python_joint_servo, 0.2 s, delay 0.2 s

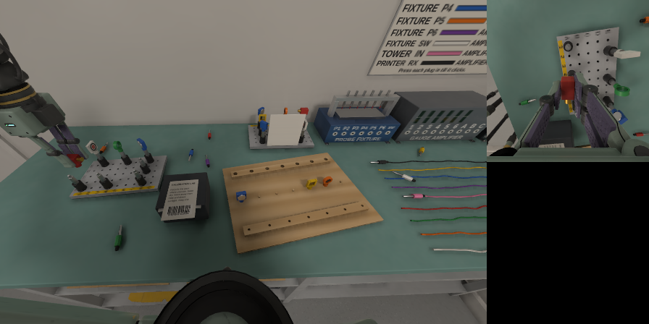R joints -80 110 74 80 -109 -109 99, 656 318 149, -1 -1 -100, 96 -27 0, 19. Torso joints 569. Base. Camera 235 -20 452, 69 -18 -70, -25 -97 0
arm.servo_j([-1.394, 1.924, 1.289, 1.400, -1.897, -1.898, 1.733])
arm.gripper.move(0.019)
torso.move(0.569)
base.move(0.000, 0.000, 0.000)

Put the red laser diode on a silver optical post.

arm.servo_j([-1.353, 1.909, 1.361, 1.235, -1.838, -1.871, 1.750])
arm.gripper.move(0.000)
